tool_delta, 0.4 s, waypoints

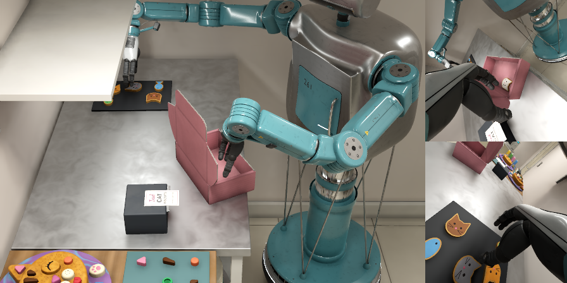R -272 1043 1747, -5 100 -2, -8 -2 -100, 72, tips 15 3 124, 21 90 125, 4 90 126. L 37 968 1180, -26 96 -13, 1 -13 -99, 62, tips 15 -9 124, 21 -85 125, 4 -85 126. Base. Camera 2015, 0 60 80, 100 0 0

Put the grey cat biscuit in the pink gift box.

R493440536502500506501t500500500i500500500m500500500 L500500500500500500501t500501500i500500500m500500500 B500500500
